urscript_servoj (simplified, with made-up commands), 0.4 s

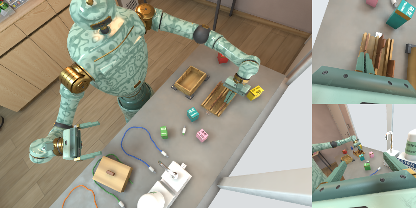R joints -2 43 55 127 -85 93 -62, 374 -350 299, 57 81 -14, 81 -58 -3, 110. L joints 81 29 -63 47 -112 98 -109, 650 215 49, 0 -54 -84, -100 0 0, 3. Torso joints 251. Base. Camera 723 -246 870, -40 23 -89, 74 65 -17
right: servoj([-0.0366, 0.7527, 0.9616, 2.2175, -1.4795, 1.6168, -1.0777])
right: rq_move(0)
left: servoj([1.4124, 0.5064, -1.1039, 0.8175, -1.9592, 1.7186, -1.8983])
left: rq_move(248)
set_torso([0.251])
set_base([0.000, 0.000, 0.0000])

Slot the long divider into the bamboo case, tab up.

right: servoj([-0.0351, 0.7541, 0.9631, 2.2173, -1.4785, 1.6171, -1.0759])
left: servoj([1.4404, 0.5839, -1.0213, 1.0462, -2.0296, 1.7117, -1.5398])
left: rq_move(254)
set_base([0.000, 0.000, 0.0001])
